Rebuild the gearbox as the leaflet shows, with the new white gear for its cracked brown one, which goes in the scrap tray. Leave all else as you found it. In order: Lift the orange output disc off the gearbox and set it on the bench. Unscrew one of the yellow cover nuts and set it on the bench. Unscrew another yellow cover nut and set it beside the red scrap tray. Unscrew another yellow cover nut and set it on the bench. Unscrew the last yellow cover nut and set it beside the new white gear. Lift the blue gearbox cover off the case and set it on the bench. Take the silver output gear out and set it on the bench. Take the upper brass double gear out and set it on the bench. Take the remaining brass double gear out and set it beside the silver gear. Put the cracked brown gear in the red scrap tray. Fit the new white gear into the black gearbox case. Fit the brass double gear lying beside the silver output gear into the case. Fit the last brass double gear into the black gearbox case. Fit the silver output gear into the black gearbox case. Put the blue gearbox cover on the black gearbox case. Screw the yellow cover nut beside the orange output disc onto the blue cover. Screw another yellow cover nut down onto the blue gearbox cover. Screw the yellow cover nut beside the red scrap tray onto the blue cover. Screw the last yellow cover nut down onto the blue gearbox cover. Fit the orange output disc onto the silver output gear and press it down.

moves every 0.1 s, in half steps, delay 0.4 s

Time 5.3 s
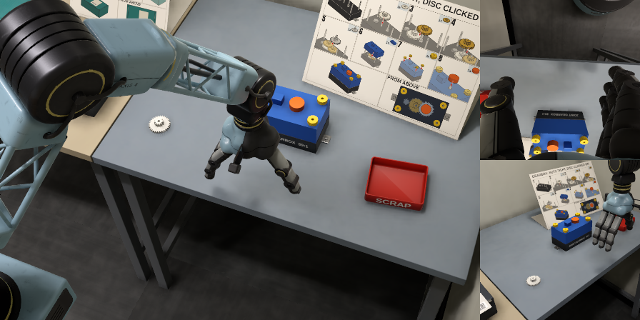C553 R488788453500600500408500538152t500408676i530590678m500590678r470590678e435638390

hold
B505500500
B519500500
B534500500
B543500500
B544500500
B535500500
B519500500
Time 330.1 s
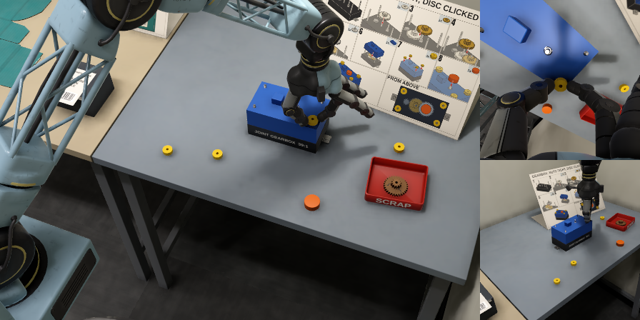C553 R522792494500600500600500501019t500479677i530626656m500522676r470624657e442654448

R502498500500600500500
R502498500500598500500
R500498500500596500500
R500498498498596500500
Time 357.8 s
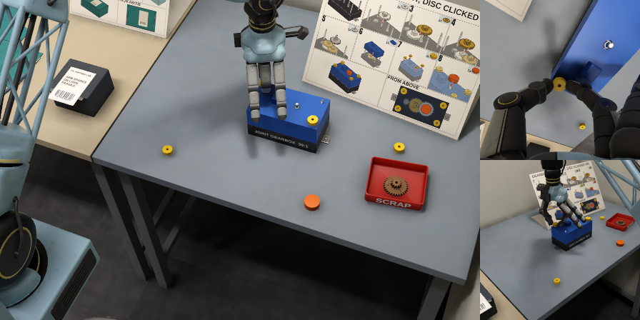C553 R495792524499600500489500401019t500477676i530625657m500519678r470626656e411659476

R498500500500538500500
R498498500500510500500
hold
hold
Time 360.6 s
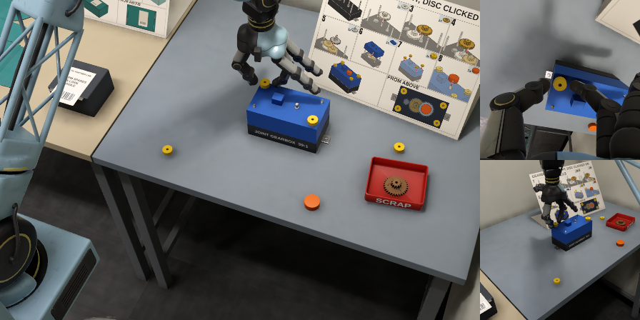C553 R495792524500600500600500499033t500471676i530623659m500527678r470625656e427653461

R500500500500404500500
R500500500500404502500
R500496500500404502500
R500494500500404500500
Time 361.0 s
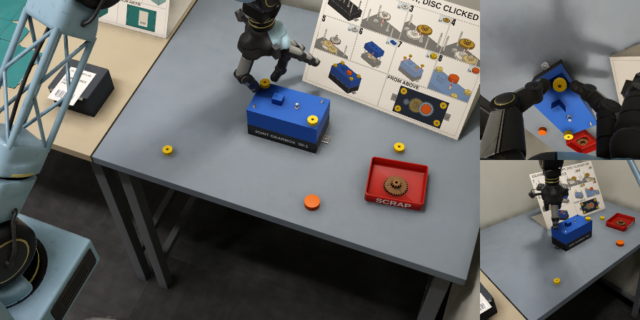C553 R495792524500600500575500566033t500471676i530622659m500527678r470625656e434653455

R498492500500404500500
R499496498500404500500
R500500498500404502500
R500500500500404502500
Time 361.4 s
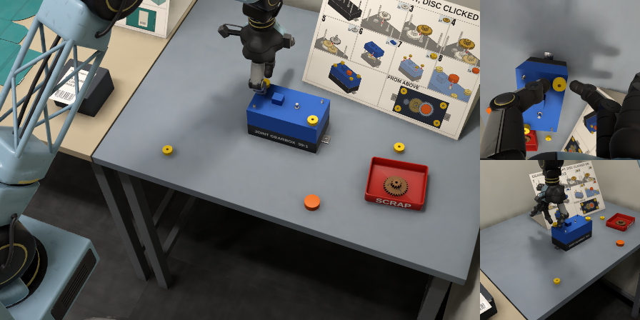C553 R495791524500600500512500599033t500471676i530622659m500527678r470625656e440653449

R500500500500404500500
R500502500500404500500
R500508498500404502500
R500510498500404502500e542520469
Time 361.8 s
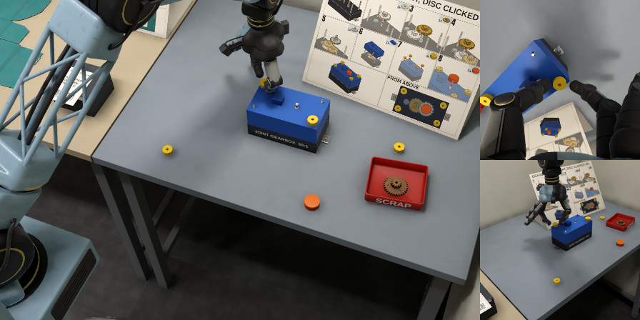C553 R495791524500600500451500587033t500471676i530622659m500527678r470625656e445654445

R500504500502402500500
R498500500502402500500
R498500500500406500500
R500502498500408500500
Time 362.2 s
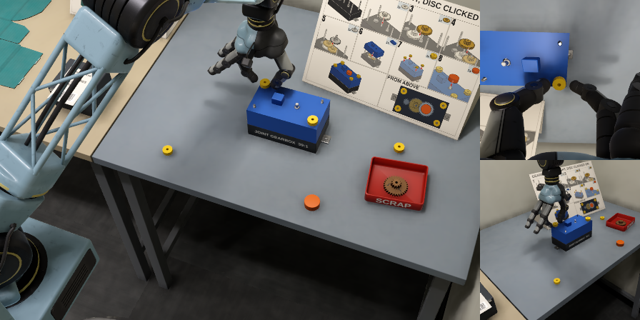C553 R495792524500600499403500524033t500471676i530622659m500527678r470625656e454658437

R500502498500408500500
R500500498500406500500
R500500500500410502500
R500500500500438502500
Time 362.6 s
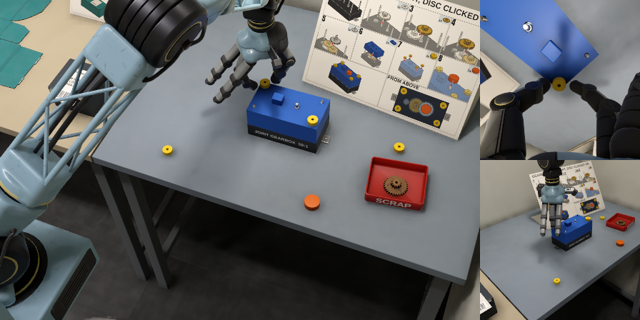C553 R495792524500600500411500454033t500471676i530622659m500527678r470625656e461661431

hold
R498500501
hold
hold
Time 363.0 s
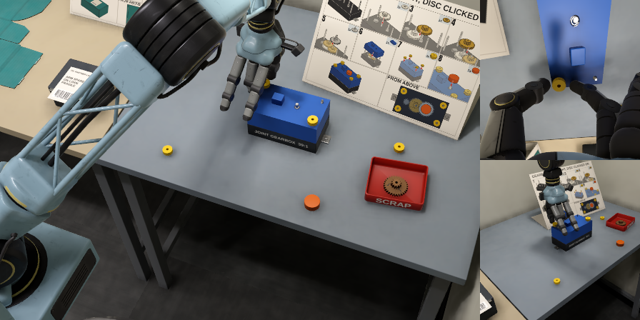C553 R495792524500600500459500409033t500471676i530622659m500527678r470625656e467666427

hold
Rt500507500i500503498m500497501r500501499
Rm500493498
Rt500507500m500493498
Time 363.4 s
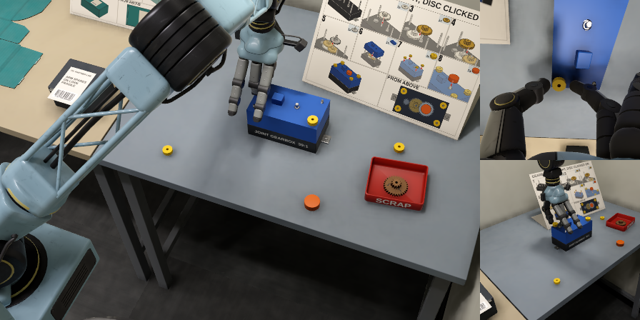C553 R495792524500600500463500407033t500471676i530622659m500527678r470625656e468666427

Rt500506500i500503497m500493498
Rt500508499i500502498m500493498
Rt500509498m500493497
Rt500511497
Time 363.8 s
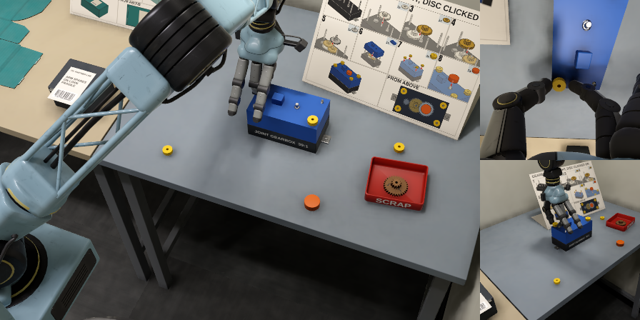C553 R495792524500600500463500407024t500475676i530624657m500522677r470626656e467666427

Rt500512496m500493498
Rt500513495
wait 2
R499500498500538500500t500512495
R499500498500578500500
R497500497500594498500
R497500497500596500500
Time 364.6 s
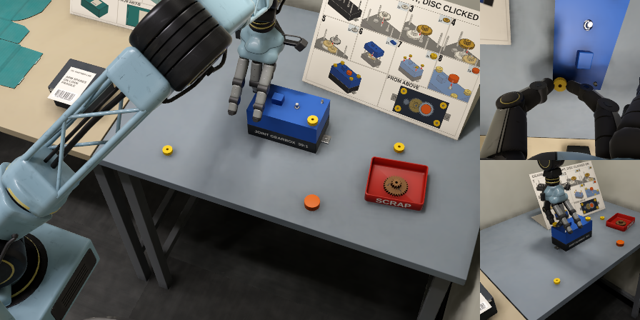C553 R495792524500600500463500407019t500478676i530626655m500521677r470626656e468666427

R496498499500596500500e472482524
R496500499498596500500
R496500499500596500500
R496498501500596500500
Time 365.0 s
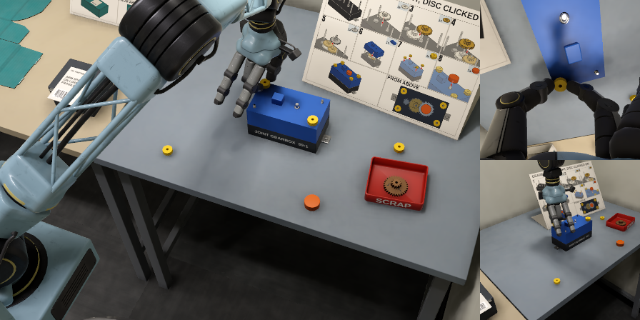C553 R495792524500600501420501439019t500479676i530626655m500521677r470626656e461661431

R496498501500596500500
R496498501500596500500
R496498501500598500500
R497498503500600500500
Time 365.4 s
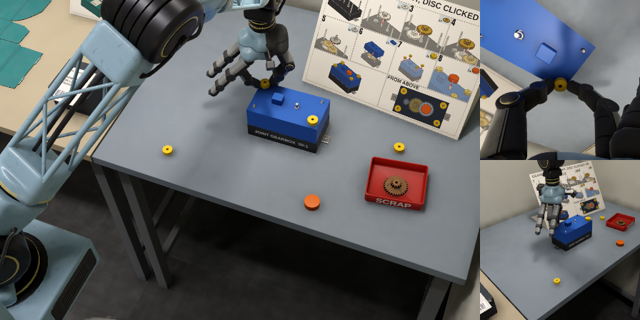C553 R495792524500600500400500506019t500479676i530626655m500521677r470626656e455658437

R497498503500600500500
R497498503500600500500
R497498503500600500500
R499498504500600500500
